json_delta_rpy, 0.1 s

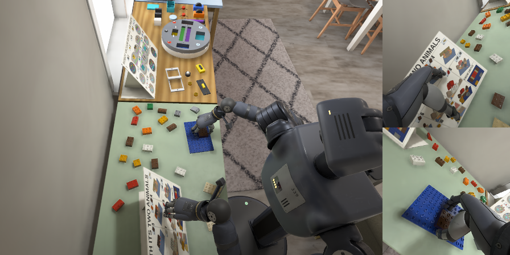R 209 -474 29, 0 2 -100, 100 -7 0, 59, tips 15 9 124, 23 83 125, 6 84 125, -10 41 62, -22 40 56. L 420 -60 202, 0 0 -100, -82 57 0, 96, tips 15 12 123, 21 -106 124, 4 -106 125, -13 -107 122, -28 -104 102. Base. Camera 533 179 1159, -20 -52 -83, -96 25 8

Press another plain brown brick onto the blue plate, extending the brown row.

{"right": {"position": {"x": 2.4, "y": 6.5, "z": 12.1}, "rotation": {"roll": 0.0, "pitch": 0.0, "yaw": 0.5}, "grip": 0.61}}
